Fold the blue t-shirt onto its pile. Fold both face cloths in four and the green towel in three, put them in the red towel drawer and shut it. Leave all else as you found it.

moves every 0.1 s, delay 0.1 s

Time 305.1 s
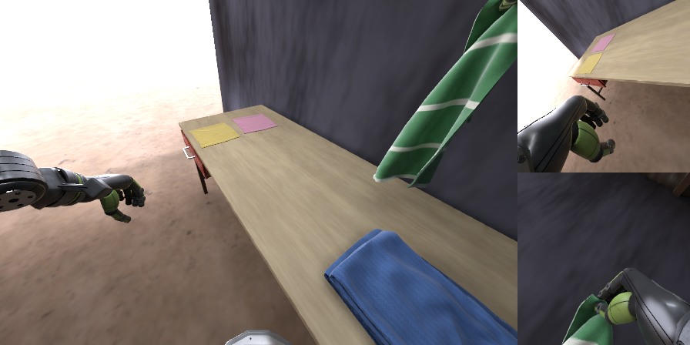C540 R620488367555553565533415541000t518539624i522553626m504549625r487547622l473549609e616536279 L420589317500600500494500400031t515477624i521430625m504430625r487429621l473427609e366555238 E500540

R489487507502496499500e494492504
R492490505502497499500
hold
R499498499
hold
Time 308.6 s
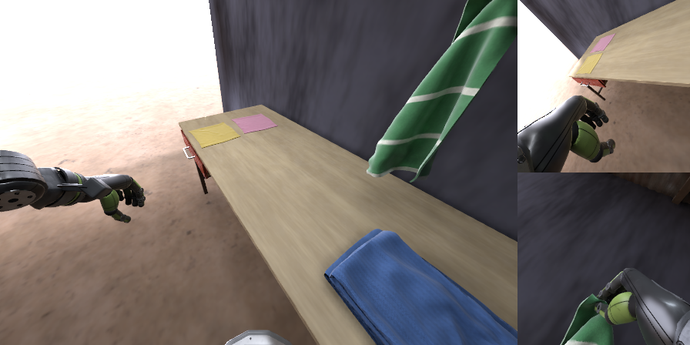C540 R616484370552550569530414540000t518539624i522553626m504549625r487547622l473549609e615533281 L420589317500600500494500400031t515477624i521430625m504430625r487429621l473427609e366555238 E500540

hold
hold
hold
hold
hold
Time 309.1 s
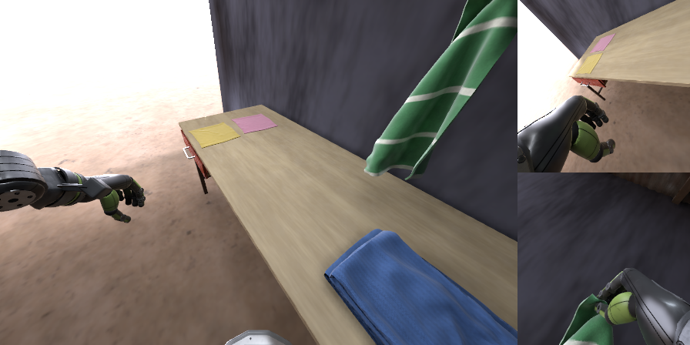C540 R616484370552550569530414540000t518539624i522553626m504549625r487547622l473549609e615533281 L420589317500600500494500400031t515477624i521430625m504430625r487429621l473427609e366555238 E500540

hold
hold
hold
hold
hold
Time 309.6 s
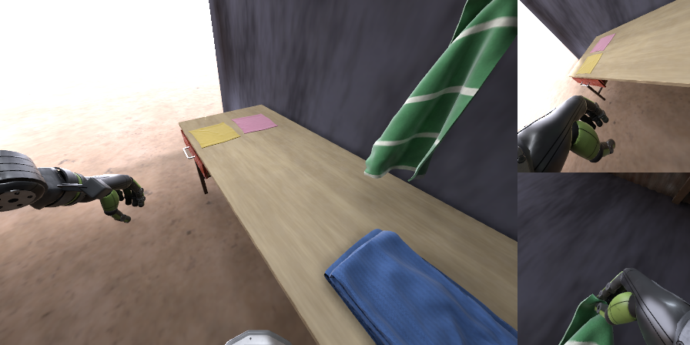C540 R616484370552550569530414540000t518539624i522553626m504549625r487547622l473549609e615533281 L420589317500600500494500400031t515477624i521430625m504430625r487429621l473427609e366555238 E500540

hold
R496499500500498500500
R492499501500496500500
R487498502500494500500
R483498502500492500500
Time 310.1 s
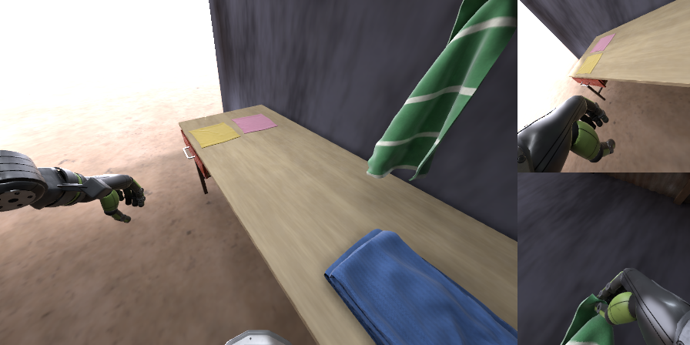C540 R613484371548550571528414542000t518539624i522553626m504549625r487547622l473549609e614534281 L420589317500600500494500400031t515477624i521430625m504430625r487429621l473427609e366555238 E500540

R479498503500490500500
R476499504500488500500
R474499505500487500500
R475499505500488500500
R475499505500488500500
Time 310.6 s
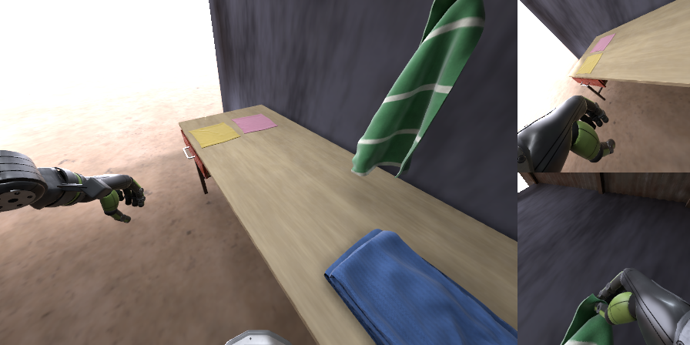C540 R599484375532550580519414547000t518539624i522553626m504549625r487547622l473549609e613534283 L420589317500600500494500400031t515477624i521430625m504430625r487429621l473427609e366555238 E500540

R475499505500487500500e498499502
R475498504501488500500e498499502
R475498503501488500500e498500502
R474500502500487500500
R475500499500488500500
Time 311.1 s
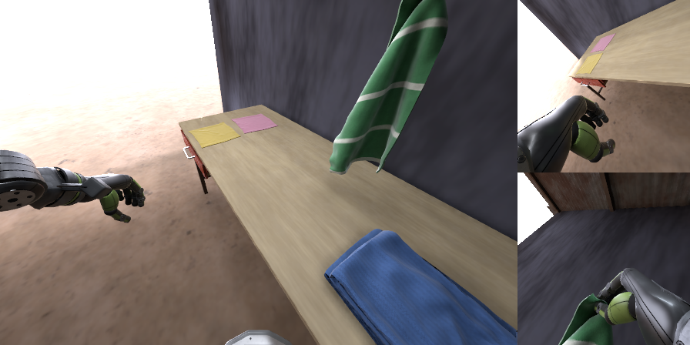C540 R583484378511550586506414550000t518539624i522553626m504549625r487547622l473549609e612534284 L420588317500600500494500400031t515477624i521430625m504430625r487429621l473427609e366555238 E500540

R474500496500489500500
R473501494500489500500
R472502492500489500500
R473501490500490500500
R473501489500490500500
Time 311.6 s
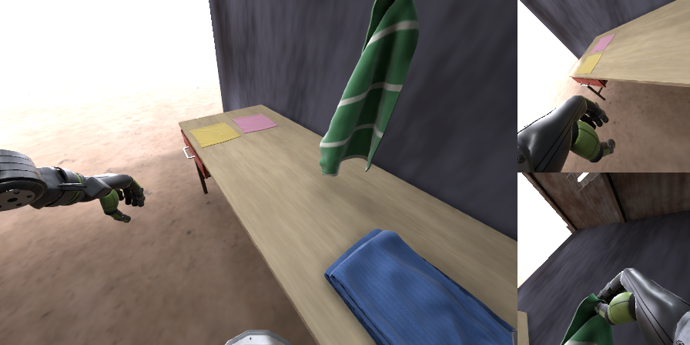C540 R569485375496550586497413550000t518539624i522553626m504549625r487547622l473549609e612536285 L420588317500600500494500400031t515477624i521430625m504430625r487429621l473427609e366555238 E500540

R472502488500490500500e500500500
R472502488500490500500e500499500
R473502488500490500500
R473502488500489500500
R472502488500489500500
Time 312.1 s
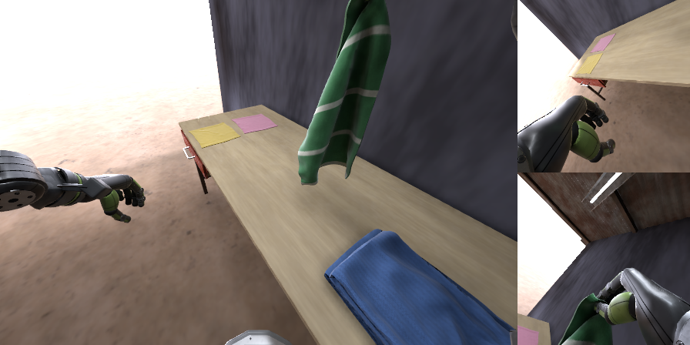C540 R552487370479550584487413548000t518539624i522553627m504548625r487547622l473549609e611536286 L420589317500600500494500400031t515477624i521430625m504430625r487429621l473427609e366555238 E500540

R473502488500490501500
R473501488500490501500
R473501489500490500500
R473502489500490500500
R476502490500491500500e496498503
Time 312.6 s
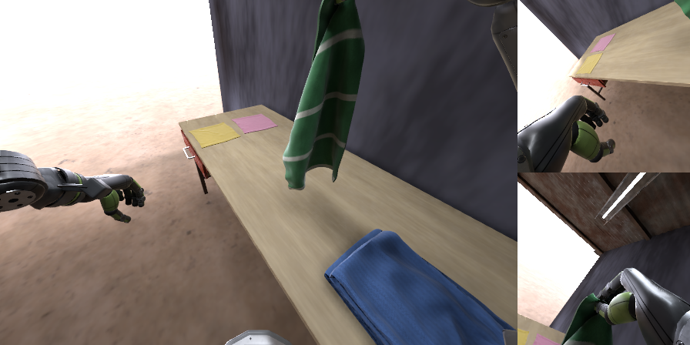C540 R536488364463550579479413545000t519539624i522553627m504548625r487547622l473549609e608537289 L420589317500600500494500400031t515477624i521430625m504430625r487429621l473427609e366555238 E500540

R480501491500492500500
R485500492500494500500
R490500494500496500500
hold
R500499498500499500500
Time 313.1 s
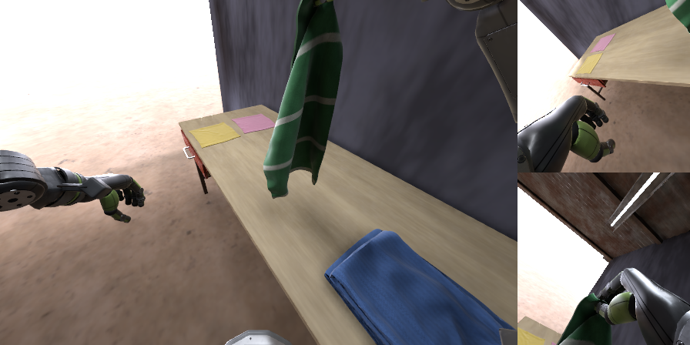C540 R528489361456550575475413543000t519539624i522553627m504548625r487547622l473549609e607537290 L420589317500600500494500400031t515477624i521430625m504430625r487429621l473427609e366555238 E500540

R501499499
hold
hold
hold
hold
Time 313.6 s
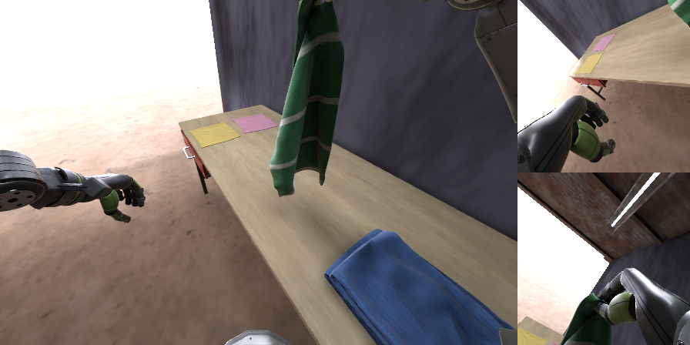C540 R528489361456550574474413543000t519539624i522553627m504548625r487547622l473549609e607537290 L420589317500600500494500400031t515477624i521430625m504430625r487429621l473427609e366555238 E500540

R502499499
hold
hold
hold
hold
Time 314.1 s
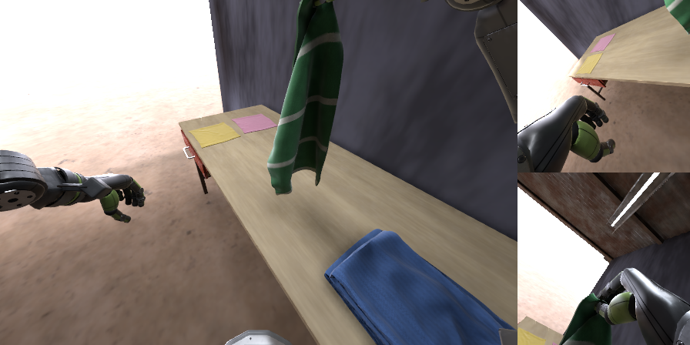C540 R528489361456550574474413543000t519539624i522553627m504548625r487547622l473549609e607537290 L420589317500600500494500400031t515477624i521430625m504430625r487429621l473427609e366555238 E500540

B501502498
B502507494
B504512490
B506517485
B508523480
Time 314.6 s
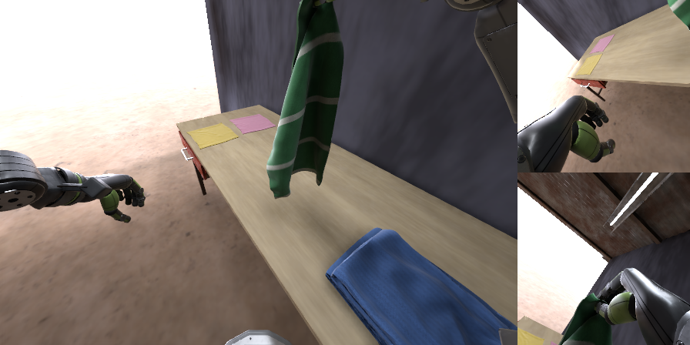C540 R528489361456550575475413543000t519539624i522553627m504548625r487547622l473549609e607537291 L420588317500600500494500400031t515477624i521430625m504430625r487429621l473427609e367555237 E500540

B509529476
B511533472
B513538468
B515542464
B517546460
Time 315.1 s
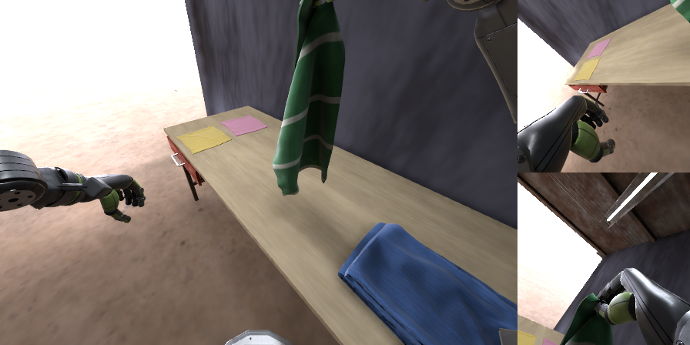C540 R528489361456550575475413543000t519539624i522553627m504548625r487547622l473549609e606537291 L420588317500600500494500400031t515477624i521430625m504430625r487429621l473427609e366555239 E500540

B518549457
B519552455
R500499499 B520555452
B522558449
B522560448
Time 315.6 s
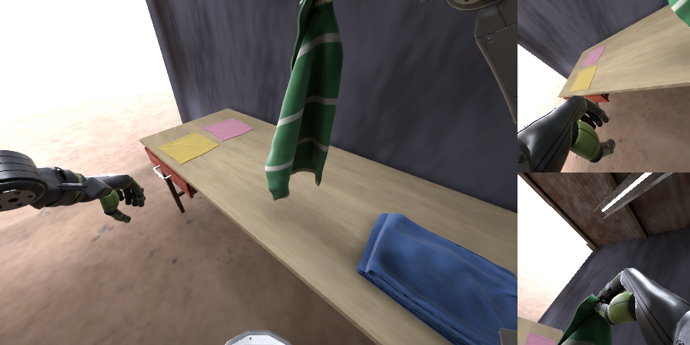C540 R528489361456550575474413543000t518539624i522553627m504548625r487547622l473549609e609537292 L420588317500600500494500400031t515477624i521430625m504430625r487429621l473427609e369555235 E500540

B523562447
B523563446
B524564444
B524564444
B524563445
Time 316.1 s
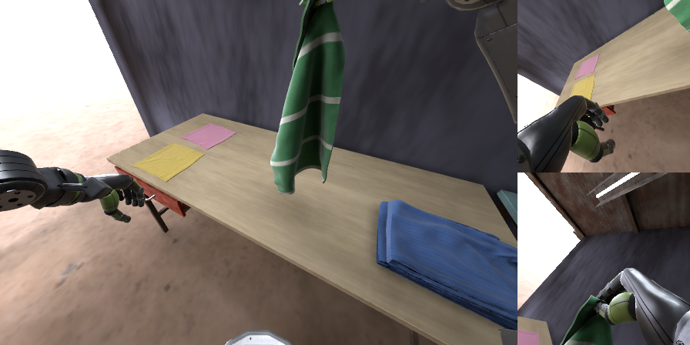C540 R528489361456550575474413543000t518539624i522553626m504548625r487547622l473549609e609537292 L420589317500600500494500400031t515477624i521430625m504430625r487429621l473427609e370555235 E500540

B524563445
B523562446
B522561447
B522559449
B521556452
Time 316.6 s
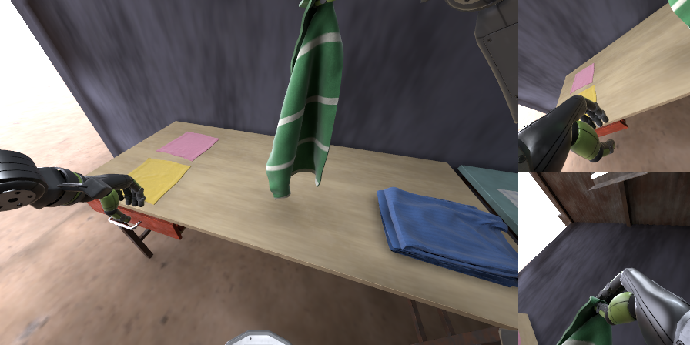C540 R528489361456550575474413543000t518539624i522553626m504548625r487547622l473549609e607537291 L420589317500600500494500400031t515477624i521430625m504430625r487429621l473427609e367555239 E500540

B519553454
B518549457
B517546460
B515542463
B513538467
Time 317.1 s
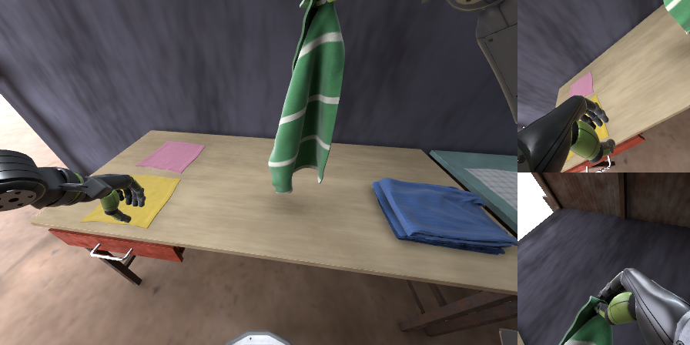C540 R529489361456550574474413543000t518539624i522553626m504549625r487547622l473549609e608537290 L420589317500600500494500400031t515477624i521430625m504430625r487429621l473427609e367555239 E500540

B512534471
B510529476
B508524480
B506518484
B504513488
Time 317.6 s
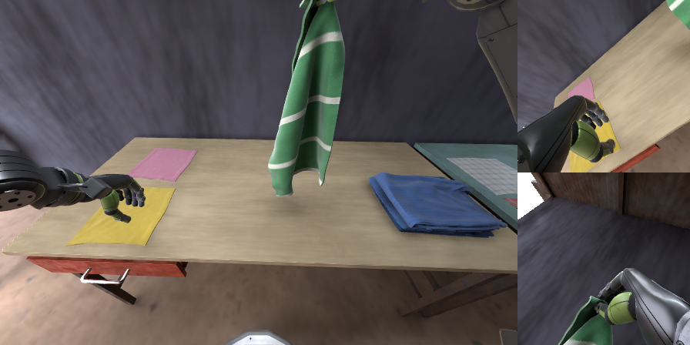C540 R529489361456550574474413543000t518539624i522553626m504549625r487547622l473549609e608537290 L420589316501600500494500400031t515477624i521430625m504430625r487429621l473427609e367555238 E500540

B502508493
hold
hold
hold
hold
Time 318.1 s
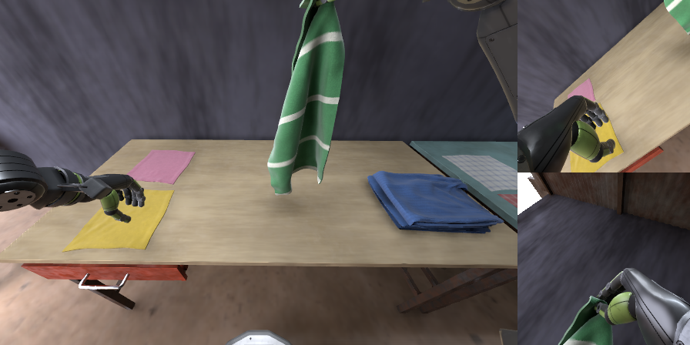C540 R529489361456550575474413543000t518539624i522553626m504549625r487547622l473549609e607537290 L420588317500600500494500400031t515477624i521430625m504430625r487429621l473427609e366555239 E500540

hold
hold
hold
hold
hold
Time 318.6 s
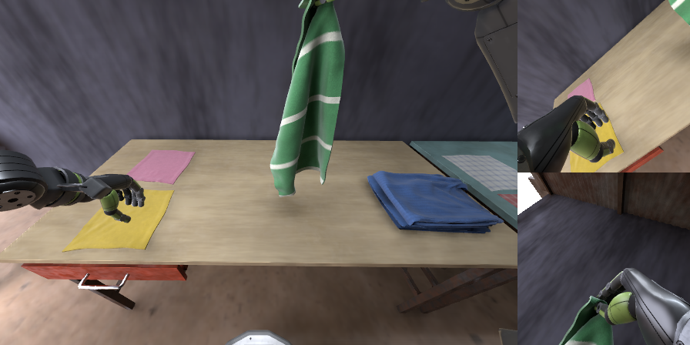C540 R528489361456550574474413543000t518539624i522553626m504549625r487547622l473549609e607537290 L420589317500600500494500400031t515477624i521430625m504430625r487429621l473427609e366555238 E500540

hold
E500486
E500461
E500435
E500425
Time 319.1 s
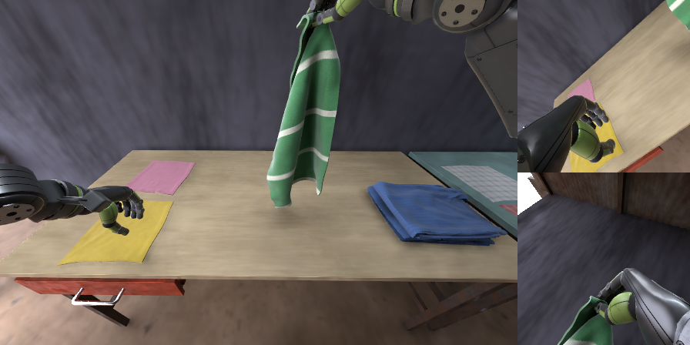C530 R528493360456550574474413543000t518539624i522553626m504549625r487547622l473549609e607541289 L420592315500600500494500400031t515477624i521430625m504430625r487429621l473427609e366559237 E500530

E500438
hold
hold
hold
hold
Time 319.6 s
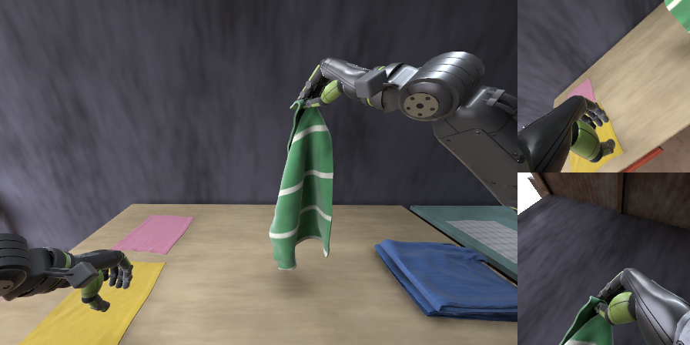C520 R528497359456550574474413543000t518539624i522553626m504549625r487547622l473549609e607544289 L420596315500600500494500400031t515477624i521430625m504430625r487429621l473427609e366563237 E500520

hold
hold
hold
hold
hold
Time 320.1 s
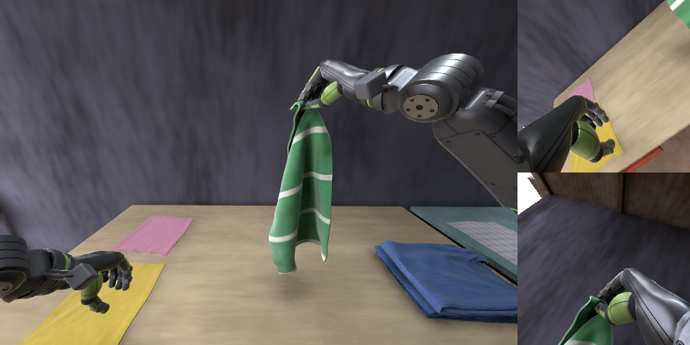C520 R528497359456550574474413543000t518539624i522553626m504549625r487547622l473549609e607545289 L420596315500600500494500400031t515477624i521430625m504430625r487429621l473427609e366563237 E500520

hold
hold
hold
hold
hold
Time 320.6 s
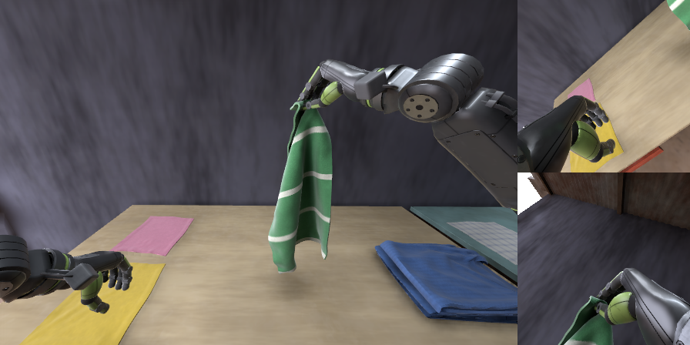C520 R528497359456550574474413543000t518539624i522553626m504549625r487547622l473549609e607545289 L420596315500600500494500400031t515477624i521430625m504430625r487429621l473427609e366563237 E500520

hold
hold
hold
L503497503500500498500t500507500i500492500m500493500r500493500l500493500
L506495507500500495500t500519500i500481500m500481500r500486501l500481499
L508492511500499492500t500522500i500478500m500479500r500479500l500479498
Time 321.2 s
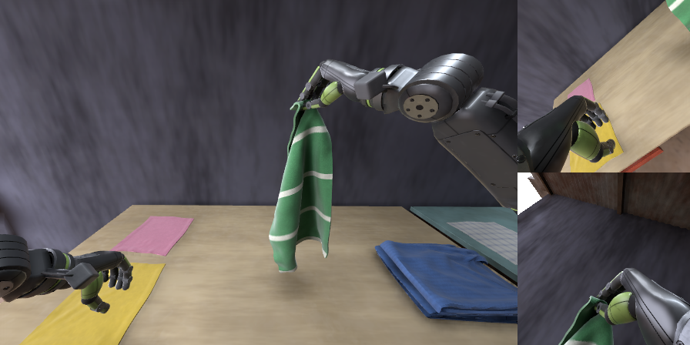C520 R528497359456550575474413543000t518539624i522553626m504549625r487547622l473549609e607545289 L421596317504600500494500400047t515484624i521422626m504422625r487423622l472418610e366564239 E500520

L511490515500499490500m500485500
L513488519500499487500r500491499
L515487521499498485500
L516486523499498485500
L516486523500498485500
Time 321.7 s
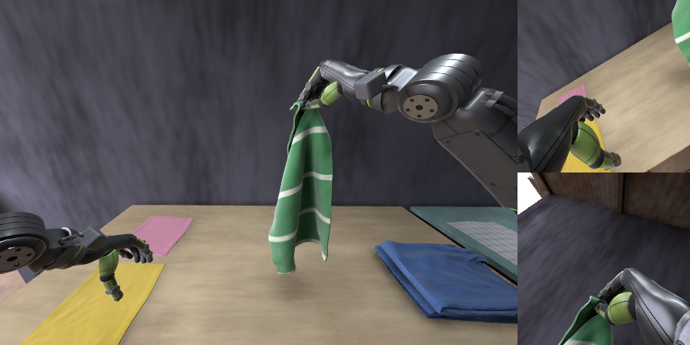C520 R528497359456550574474413543000t518539624i522553626m504549625r487547622l473549609e607545289 L428590326526597499497500400078t515500624i521407626m504407625r487407621l473407608e368570249 E500520

L516486523500498484500
L517487522500499484500
L518487521500499485500
L519486521500498485500
L521485521500498484500
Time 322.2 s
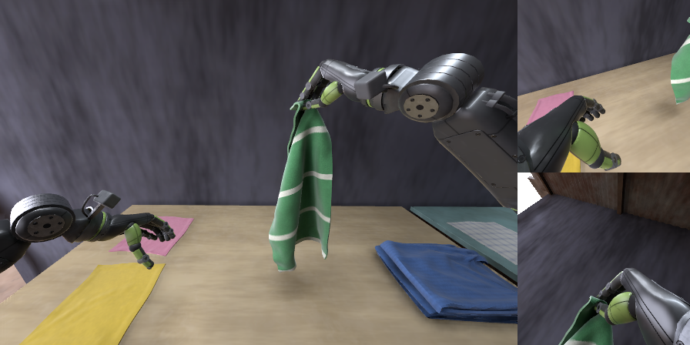C520 R528497359456550574474413543000t518539624i522553626m504549625r487547622l473549609e607544288 L438583339552585499499500400078t515500624i521407626m504407625r487407621l473407608e373575260 E500520

L522485520500499484500
L523485519501500485500
L524484518501500485500
L524484517500499485500
L525484517500499485500
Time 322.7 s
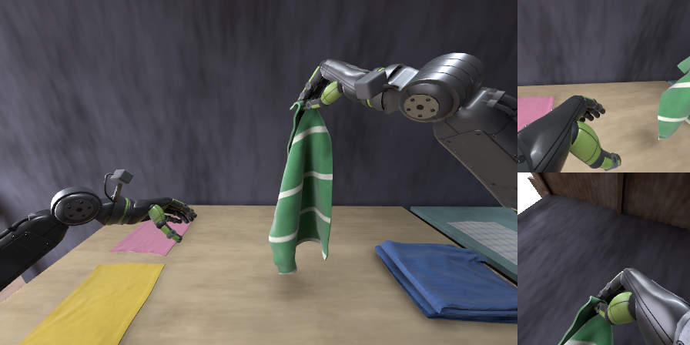C520 R528497359456550574474413543000t518539624i522553626m504549625r487547622l473549609e607544288 L451574351575566500500500400078t515500624i521407626m504407625r487407621l473407608e379581271 E500520

L526484517500500485500e515508519
L526484517500500485500e515507518
L525485517500499485500
L525485517500499485500
L522486515500500486500
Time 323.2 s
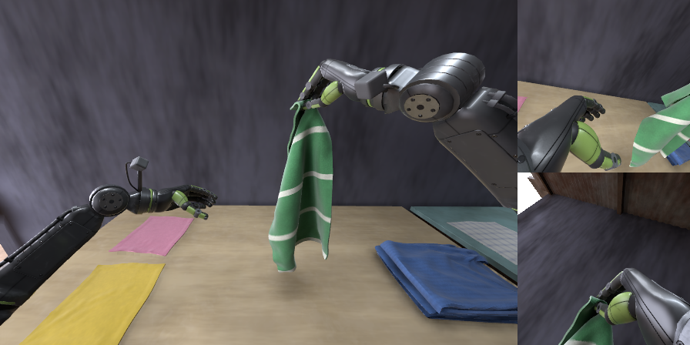C520 R529497359456550575474413543000t518539624i522553626m504549625r487547622l473549609e607544288 L467564362592540500500499400078t515500624i521407626m504407625r487407621l473407608e388585282 E500520

L519488512500500488500
L514491509501499492500
L510494506501499495500
L505496502500500497500
hold
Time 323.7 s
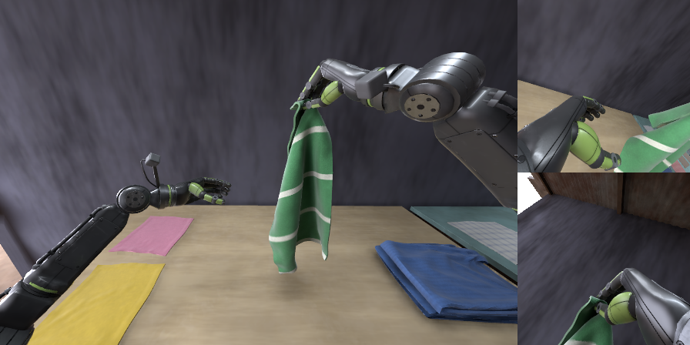C520 R528497359456550574474413543000t518539624i522553626m504549625r487547622l473549609e607544288 L474559367596527500500500400078t515500624i521407626m504407625r487407621l473407608e394588287 E500520

L500499499
hold
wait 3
R500499499500498500500
R500499499500496500500
R501499499500495500500
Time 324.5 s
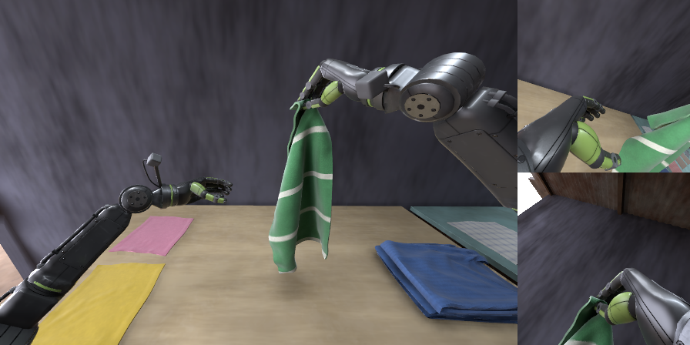C520 R528497359454550573473413542000t518539624i522553626m504549625r487547622l473549609e607545288 L474559367597526500500500400078t515500624i521407626m504407625r487407621l473407608e394588287 E500520

R501500499500493500500
R501500499500491500500
R501499499500490500500
R501499499500489500500
R500500500500489500500
